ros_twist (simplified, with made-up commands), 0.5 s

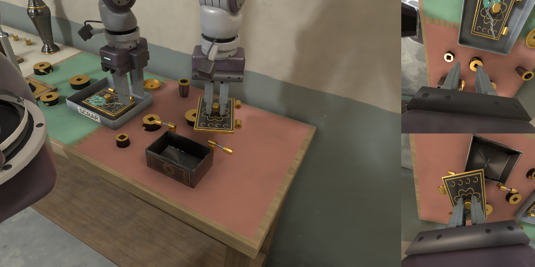R 470 -111 919, 2 1 -100, -61 79 -1, 17. L 392 75 901, 0 0 -100, 98 20 0, 36. Base. Camera 62 -437 1272, 58 52 -63, 68 -73 2

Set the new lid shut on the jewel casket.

right_twist: {linear: {x: -0.093, y: 0.042, z: -0.001}, angular: {x: -0.01, y: 0.00, z: 1.06}}
right_gripper: {position: 0.000}
left_twist: {linear: {x: 0.000, y: 0.000, z: 0.000}, angular: {x: 0.00, y: 0.00, z: 0.00}}
left_gripper: {position: 0.036}
cmd_vel: {linear: {x: 0.000, y: 0.000}, angular: {z: 0.000}}
